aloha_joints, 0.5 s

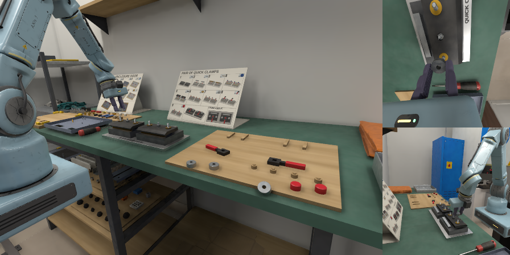R joints -28 28 -3 114 -33 53 -69, 474 144 123, 2 -27 -96, -100 -9 0, 27. Torso joints 538. Base. Camera -61 -630 267, 79 55 -28, 56 -83 -6
[-0.493, 0.489, -0.060, 1.991, -0.573, 0.918, -1.212, 0.37, 0.538, 0.000, 0.000, 0.000]

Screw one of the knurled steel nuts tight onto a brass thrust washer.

[-0.505, 0.505, -0.064, 1.992, -0.581, 0.904, -1.190, 0.29, 0.538, 0.000, 0.000, 0.000]
